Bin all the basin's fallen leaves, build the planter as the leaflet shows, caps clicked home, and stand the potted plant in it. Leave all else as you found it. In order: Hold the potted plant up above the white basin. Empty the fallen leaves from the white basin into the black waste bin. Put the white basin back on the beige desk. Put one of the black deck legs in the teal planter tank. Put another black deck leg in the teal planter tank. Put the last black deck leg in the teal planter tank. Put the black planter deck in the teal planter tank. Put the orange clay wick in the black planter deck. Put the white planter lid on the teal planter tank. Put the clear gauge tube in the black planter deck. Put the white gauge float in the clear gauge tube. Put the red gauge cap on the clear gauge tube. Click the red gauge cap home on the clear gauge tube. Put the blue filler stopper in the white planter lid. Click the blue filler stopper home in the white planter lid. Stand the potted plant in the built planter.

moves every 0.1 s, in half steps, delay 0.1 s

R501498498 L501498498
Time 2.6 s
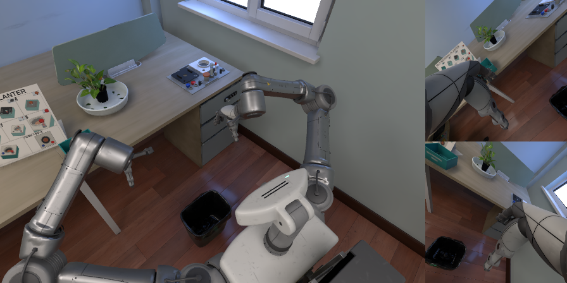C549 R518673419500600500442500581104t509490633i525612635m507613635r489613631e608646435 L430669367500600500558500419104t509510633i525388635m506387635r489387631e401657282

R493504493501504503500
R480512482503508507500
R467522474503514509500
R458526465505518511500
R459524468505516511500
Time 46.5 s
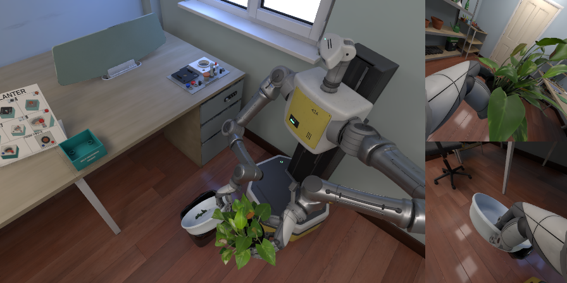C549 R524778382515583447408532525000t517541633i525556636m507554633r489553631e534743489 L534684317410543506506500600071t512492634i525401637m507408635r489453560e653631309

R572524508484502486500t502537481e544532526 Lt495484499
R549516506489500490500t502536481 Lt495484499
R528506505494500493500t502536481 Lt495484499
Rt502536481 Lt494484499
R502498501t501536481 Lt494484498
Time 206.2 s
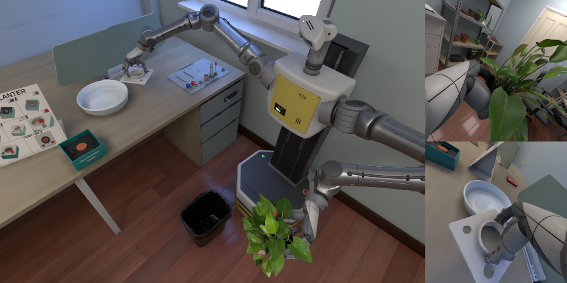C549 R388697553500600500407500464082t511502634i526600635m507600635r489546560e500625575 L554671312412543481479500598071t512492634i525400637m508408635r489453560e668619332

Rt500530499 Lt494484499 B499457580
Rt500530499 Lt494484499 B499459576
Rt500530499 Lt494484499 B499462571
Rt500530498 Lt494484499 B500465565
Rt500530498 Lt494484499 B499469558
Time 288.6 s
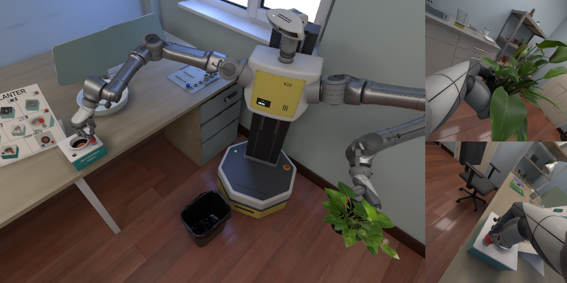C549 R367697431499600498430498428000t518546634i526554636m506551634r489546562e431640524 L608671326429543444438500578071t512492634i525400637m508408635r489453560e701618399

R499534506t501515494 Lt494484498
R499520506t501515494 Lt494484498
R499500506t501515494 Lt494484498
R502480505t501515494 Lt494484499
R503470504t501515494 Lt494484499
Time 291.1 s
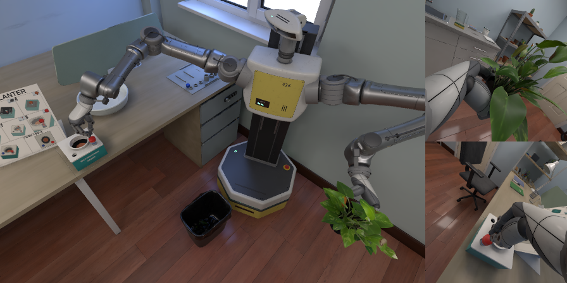C549 R367692431501600500430500428000t518545634i526556635m507553634r489545565e433631523 L607671326430543444438500578071t512492634i525400637m508408635r489453560e701618399

Lt494484499
Re502486492 Lt494484499
Lt494484499
Re503484490 Lt494484499
Lt494484499
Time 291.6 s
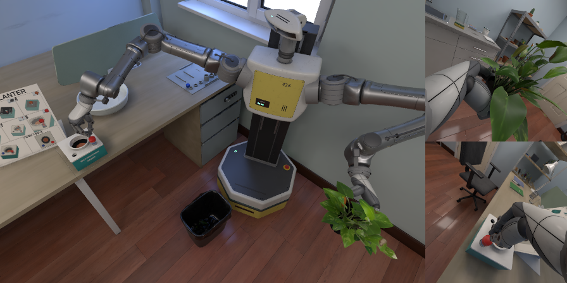C549 R367692431500600500430500428000t518545634i526556635m507552635r489545565e433627522 L607671326430543444438500578071t512492634i525400637m508408635r489453560e701618399

Lt494484499
Lt494484498
Lt494484498
Lt494484498
Lt494484499
R502500501 Lt494484499
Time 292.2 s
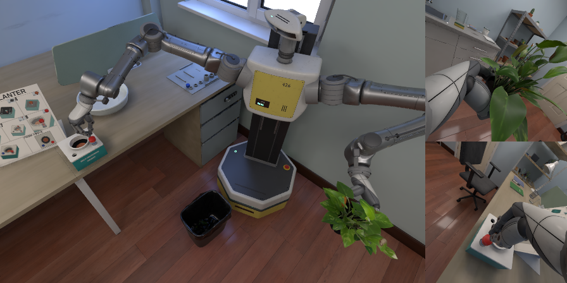C549 R367692431500600500430500428000t518545634i526556635m507552635r489545565e434625522 L607671326430543444438500578071t512492633i525400637m508408635r489453560e701618399

R501514503 Lt494484499
R501524503 Lt494484499
R503528504 Lt494484499
R504526502 Lt494484499
R502526501 Lt494484499
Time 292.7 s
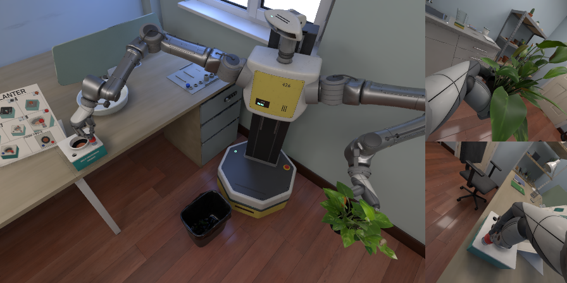C549 R366696431500600500430500428000t518545634i526555635m507552635r489545565e433626521 L607671326430543444438500578071t512492634i525400637m508408635r489453560e701618399

R501536503t501506498i499496499m500499499r500500501 Lt494484498
R500544504t502512495i498493497m499496497r500500499 Lt494484498
R499550506t503515494i498492497m499494497r500501498e496504487 Lt494484498
R497552505t501516494r500501497 Lt494484499
Rt501515495i498492497m500496498r500501497 Lt494484499
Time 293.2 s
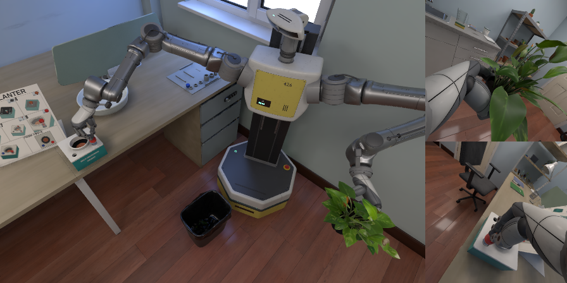C549 R367697431499600498430498428000t518545633i526554635m506550633r489545564e433626521 L608671326429543444438500578071t512492633i525400637m508408635r489453560e701618399

Rt501515495 Lt494484499
Rt501515495r500501498 Lt494484499
Rt501515495 Lt494484499
R499546506t501515494 Lt494484499
R497532505t501515494 Lt494484499
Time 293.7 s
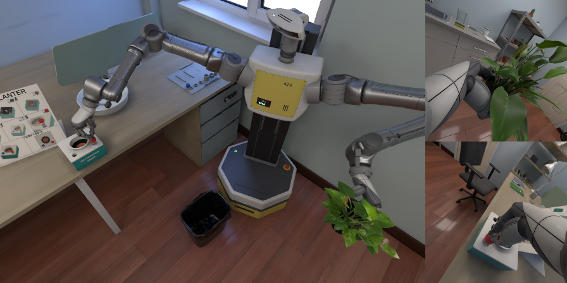C549 R367697431499600498430498428000t518546634i526554635m506551633r489547561e433626520 L608671326429543444438500578071t512492634i525400637m508408635r489453560e701618399

R497516505t501515494 Lt494484499
R499494506t501515494 Lt494484498
R501476507t501514494 Lt494484498
R502468505t501514495 Lt494484498
R503470504t501514495 Lt494484499
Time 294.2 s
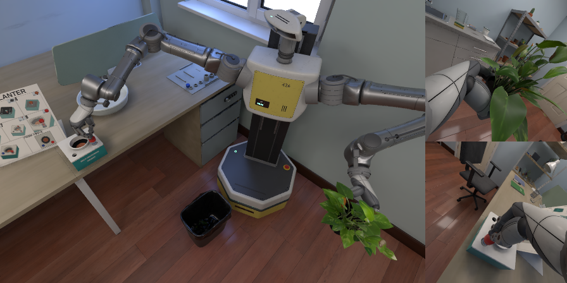C549 R366694431501600500430500428000t518547633i526555635m506551634r489547561e433626521 L607671326430544444438500578071t512492634i525400637m508408635r489453560e701619399

R504484502t501514495 Lt494484499
Rt501514494 Lt494484499
Rt501513495i497492497 Lt494484499
Rt501513495 Lt494484499
Rt501512495i497492497m500497498r500500499 Lt494484499
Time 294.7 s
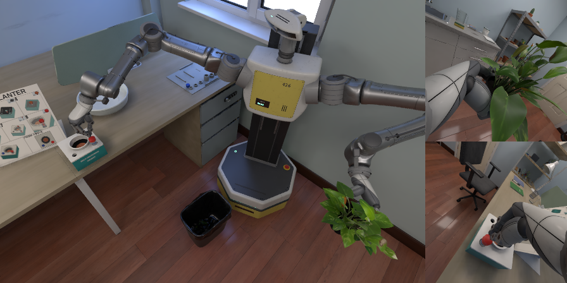C549 R366692431500600500430500428000t518547633i526555636m506551634r489547561e434625522 L607671326430543444438500578071t512492634i525400637m508408635r489453560e701618399

Rt500502499i499497499m500501501r500501498 Lt494484499
Rt500499500i499498499m500502501r500500501 Lt494484498
Rt500500499r500499503 Lt494484498
Rr500498504 Lt494484498
R502502501r500498503 Lt494484499
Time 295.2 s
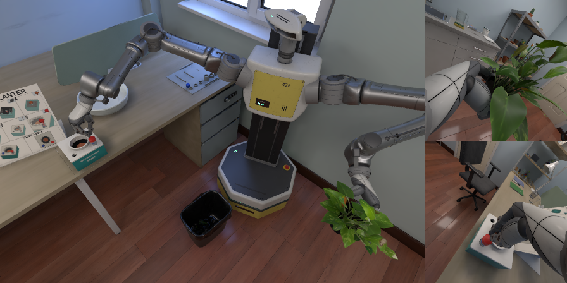C549 R366692431500600500430500428000t518545633i526556636m506552634r489546562e434625522 L607671326430543444438500578071t512492634i525400637m508408635r489453560e701618399

R502512501r500499502 Lt494484499
R502524501r500500502 Lt494484499
R501530503 Lt494484499
R502530501r500500501 Lt494484499
R504530502 Lt494484499
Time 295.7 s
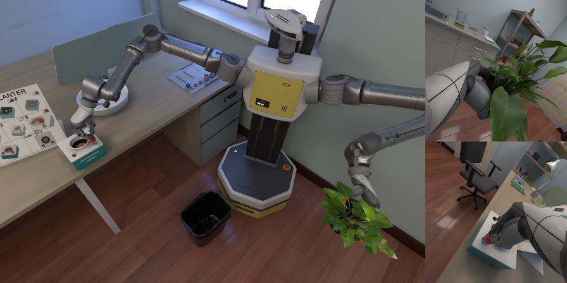C549 R366697431500600499430500428000t518545633i525554635m506552634r489545565e433626521 L607671326430543444438500578071t512492634i525400637m508408635r489453560e701618399

R503542504 Lt494484499
R500558504t502510497i499496498m500497498 Lt494484498
R497570505t503516495i498493498m500494497r500500498 Lt494484498
R498572508t501516495i498492497r500501497 Lt494484498
Rt501516495 Lt494484499
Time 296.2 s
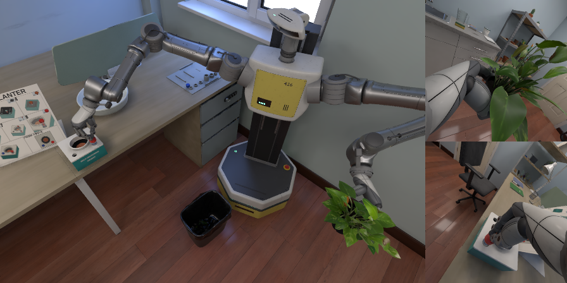C549 R367697431499600497430497428000t518545633i525554635m507551633r489545564e433627520 L609671326429543444438500578071t512492634i525400637m508408635r489453560e701618399

R489512499501500498500t501515495r500501498 Lt494484499
Rt501515495r500501498 Lt494484499
Rt501515494 L494496499t494484499
Rt501514495i497493497m499497498 Lt494484499
Rt501513495 Lt494484499
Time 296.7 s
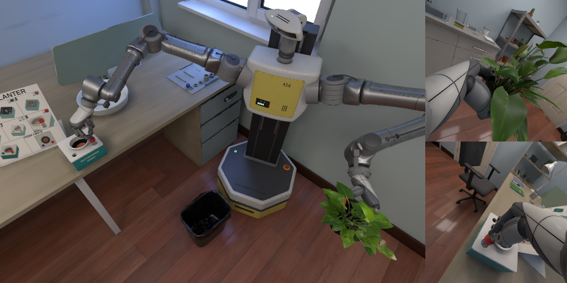C549 R366697430500600497430497428000t518547633i526555635m507551634r489547561e433627521 L607671326430543444438500578071t512492634i525400637m508408635r489453560e701619399

Rt501514494i497491496m499496497 Lt494484499
R501506503t501514494 Lt494484499
R502496505504500500500t501514494 Lt494484498
R504488506505500498500t501513495 Lt494484498
R505480507504500500500t501513495 Lt494484498
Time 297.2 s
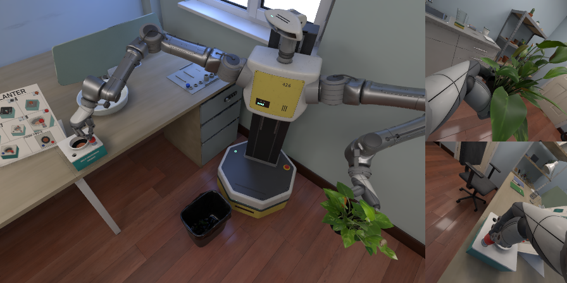C549 R366696431500600499430499428000t518548633i526555636m506551633r489547561e433626521 L607671326430543444438500578071t512492634i525400637m508408635r489453560e701618399

R504480506t501513495 Lt494484499
R503488504502500501500t501513495 Lt494484499
Rt501513495 Lt494484499
Rt501513495 Lt494484499
Rt501513495 Lt494484499
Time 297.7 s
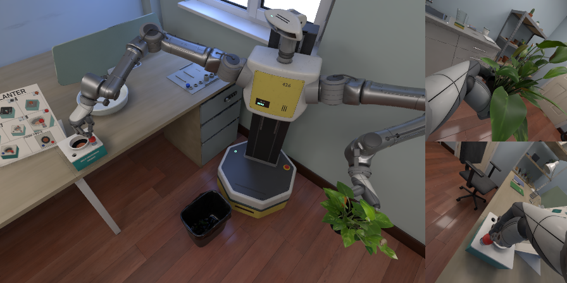C549 R366694431500600501430500428000t518547633i526555635m506551633r489547561e433626522 L607671326430543444438500578071t512492634i525400637m508408635r489453560e701618399

Rt501513495 Lt494484499
Rt501504498i499496498m501500500r500501498 Lt494484499
Rt500499499i500498499m501502501r500500499 Lt494484498
Rr500499502 Lt494484498
R501500503i499498500m500501501r500498504 Lt494484498
